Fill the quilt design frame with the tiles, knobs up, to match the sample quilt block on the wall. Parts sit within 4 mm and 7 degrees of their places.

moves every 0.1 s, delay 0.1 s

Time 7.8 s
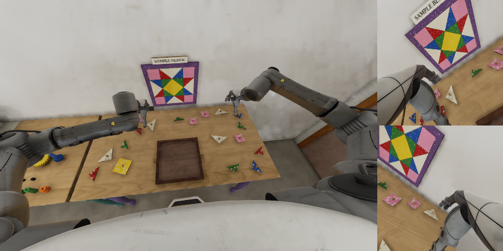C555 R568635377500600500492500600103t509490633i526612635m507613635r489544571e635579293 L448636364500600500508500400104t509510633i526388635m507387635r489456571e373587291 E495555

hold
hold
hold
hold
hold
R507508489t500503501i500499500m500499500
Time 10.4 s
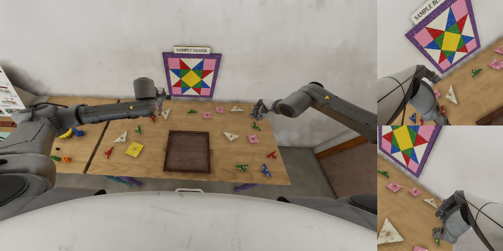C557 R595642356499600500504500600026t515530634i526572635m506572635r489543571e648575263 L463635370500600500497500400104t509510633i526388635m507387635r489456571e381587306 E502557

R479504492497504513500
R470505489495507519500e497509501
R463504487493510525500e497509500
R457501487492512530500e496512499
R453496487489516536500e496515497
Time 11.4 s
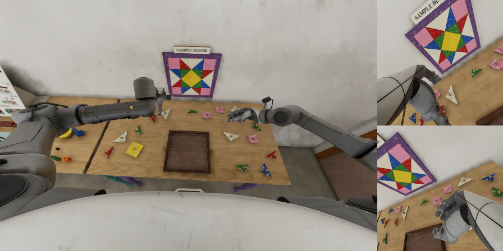C557 R554635347409542500526556578026t515530634i526572635m506572635r489544571e646586259 L463635370500600500497500400104t509510633i526388635m507387635r489456571e381587306 E502557

R490475521470538554500e490526489
R502473529470539556500e488530488
R514470536473540558500e484534487
R528467540476542560500e479538486
R542473538476544560500
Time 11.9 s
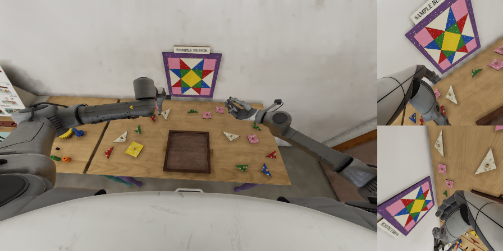C557 R555618365429466561481594530026t515530634i526572635m506572635r489544571e641599254 L463635370500600500497500400104t509510633i526388635m507387635r489456571e381587306 E502557

R555489531474545560500
R562510520472544561500e469542482
R564532506469544561500e467540481
R559551491466543561500e467536481
R548562477465541561500e468531482
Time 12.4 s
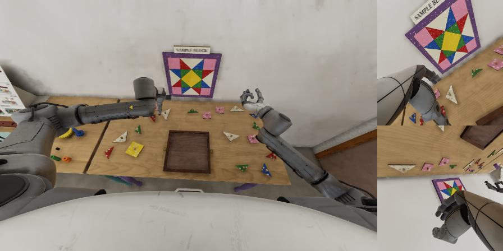C557 R589623378532490594418548532026t515530634i526572635m506572635r489544571e628617245 L463635370500600500497500400104t509510633i526388635m507387635r489456571e381587306 E502557

R534564465465540559500e469527484
R521557458466539556500e472523487
R513542458470537552500
R509524464476535545500
R509510471480532537500
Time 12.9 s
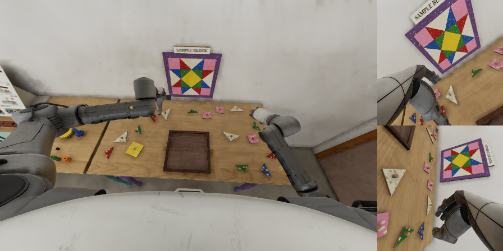C557 R604654358543581541435496576026t515530634i526572635m506572635r489544571e615629236 L463635370500600500497500400104t509510633i526388635m507387635r489456571e381587306 E502557

R508501477484528529500e493505505
R507496481487524524500e497502505
R506495485489520519500e497502505
R504495488492516515500e497501505
R503495491494512511500
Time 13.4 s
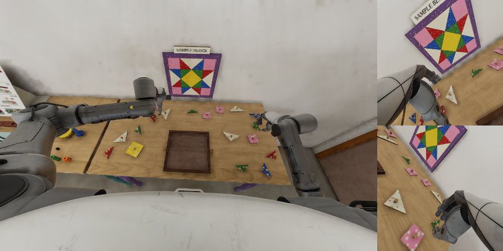C557 R606656346509599506476496597026t515530634i526572635m506572635r489544571e611632236 L463635370500600500497500400104t509510633i526388635m507387635r489456571e381587306 E502557

R502496493496508507500
R500498496497504504500
R500499498
hold
hold
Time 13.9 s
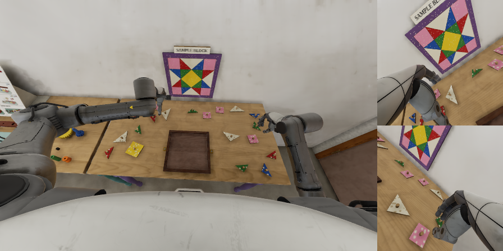C557 R607655344500600500486500599026t515530634i526572635m506572635r489544571e610633237 L463635370500600500497500400104t509510633i526388635m507387635r489456571e381587306 E502557

hold
R500508499 L493508509500503500500t501495501i500503501m500503500
R500515499 L485517520500506500500t501492501i500507501m500506500
R500515499 L478523528500507500500t502490500i500510500m500509500
R500510499 L475525533501507500500t502490500i500510499m500510500
R500507499 L474526535501507499500t502490500i500509499m500511500
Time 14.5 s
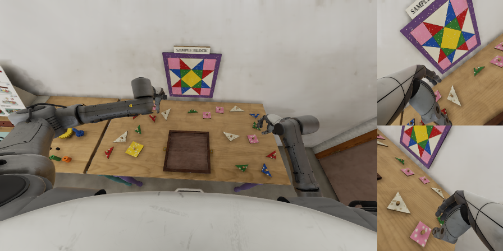C557 R607660344500600500486500599026t515530634i526572635m506572635r489544571e609633236 L458641377499600499490499401091t510502634i526396636m506394635r489456571e380586305 E502557

R500508499501501500500 L474526536501507499500t502490500i500509500m500511500
R500519499 L474526535501506500500t502490500i500510500m500511500e505498506
R500530498 L474526535501506500500t502490500i500510500m500510500
R501529499 L474526536501507499500t502490500i500511500m500510500
R501520499 L475527535501507499500t502491500i500511500m500511500
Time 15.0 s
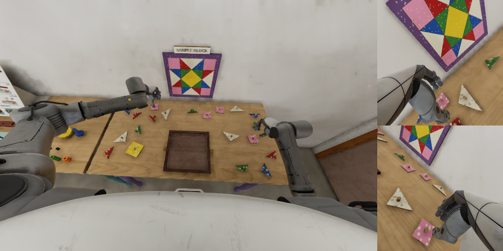C557 R607669344500600500487500599026t515530634i526572635m506572635r489544571e606635234 L445655396499600499478499403059t513486634i526411635m506411635r489456571e381586307 E502557

R500509499 L478530531502507500500t501491500i500511500m500511500
L482534524502507500500t501491500i500505500m500507500
R500499499 L487528517501506500500t500498500i500505500m500505500
L492519510501506500500t500498500i500504500m500504500
L496509504i500501500m500501500
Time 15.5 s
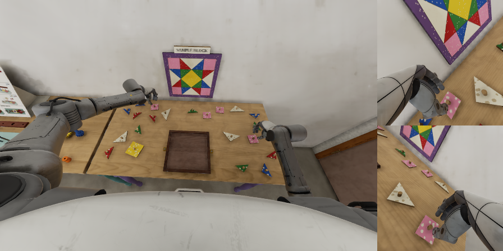C557 R607674343500600500487500599026t515530634i526572635m506572635r489544571e605636232 L435672411500600499465499406032t515473634i526425635m506425635r489456571e391588313 E502557

Lt500494499i499502500m500503499r500500498
Lt500499500i500501500m500501500r500501500
Lt500499500r500501500
Lt500496499i500503499m500503499r500500499
Lt499500500i500501500m501500500r500499500
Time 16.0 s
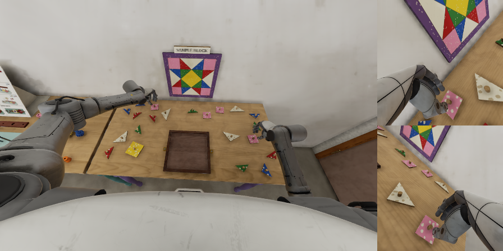C557 R607674344500600500487500599026t515530634i526572635m506572635r489544571e605636233 L434674412500600500462500407027t515471634i526428635m506428635r489457571e393588314 E502557

Li500499500m500499500
L501498498r500500501
hold
hold
hold
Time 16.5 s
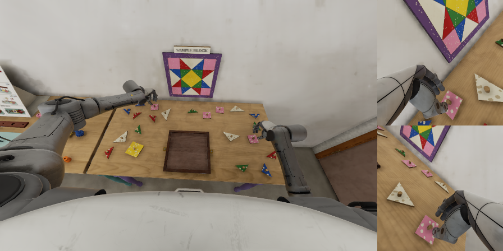C557 R607674344500600500487500599026t515530634i526572635m506572635r489544571e604636233 L434674412500600500462500407027t515471634i526428635m506428635r489457571e392588314 E502557

R500500500 L499507500
L499515501500501500500t500499500i500501500m500501500
L499519500t501496500i500504500m500504500
R500499499 L500516500
L499513499t501496500i500504500m500504500
